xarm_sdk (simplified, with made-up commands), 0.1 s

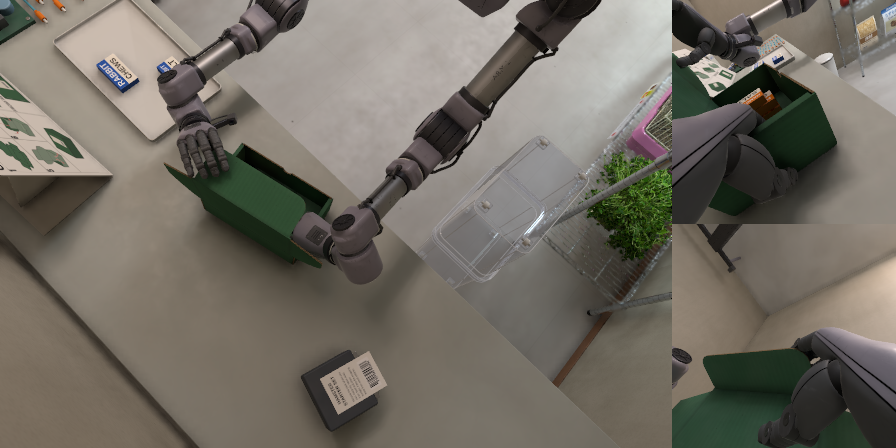R 646 -70 1062, 46 89 -4, 7 1 100, 72, tips 15 5 125, 25 94 125, 5 89 125, -14 88 122, -36 86 110. L 564 107 867, -12 -11 -99, -3 99 -11, 3, tips 17 -39 123, 21 -58 125, 5 -56 124, -11 -55 121, -30 -57 109. Base. Camera 874 239 1961, -31 -9 -95, -62 77 13
right.set_servo_cartesian([646.3, -69.6, 1062.3, 92.5, -3.2, 152.4])
right.set_gripper_position(636)
right.move_thumb(14.8, 4.7, 124.5)
right.move_index(24.9, 94.3, 124.6)
right.move_middle(5.0, 88.7, 124.9)
right.move_ring(-14.5, 88.4, 121.6)
right.move_little(-36.3, 86.1, 109.9)
left.set_servo_cartesian([564.3, 107.3, 867.1, -173.8, -7.0, -178.9])
left.set_gripper_position(27)
left.move_thumb(16.9, -38.9, 122.5)
left.move_index(21.4, -57.8, 125.0)
left.move_middle(5.0, -56.2, 124.1)
left.move_ring(-11.5, -55.1, 121.4)
left.move_little(-30.2, -57.4, 109.0)
base.move(0.0, 0.0, 0.0)

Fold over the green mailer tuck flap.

right.set_servo_cartesian([646.0, -69.6, 1062.1, 92.5, -3.2, 152.4])
right.set_gripper_position(610)
right.move_thumb(14.8, 5.6, 124.6)
right.move_index(24.8, 90.6, 125.1)
right.move_middle(5.0, 88.4, 124.8)
right.move_ring(-15.0, 88.4, 121.7)
right.move_little(-36.3, 88.2, 109.8)
left.set_servo_cartesian([561.9, 108.4, 862.1, -174.1, -7.2, -178.7])
left.set_gripper_position(0)
left.move_thumb(19.8, -61.8, 111.9)
left.move_index(20.4, -45.3, 120.1)
left.move_middle(5.0, -46.2, 119.0)
left.move_ring(-10.5, -52.3, 119.8)
left.move_little(-31.2, -57.1, 109.0)
base.move(-0.2, 0.0, 0.0)
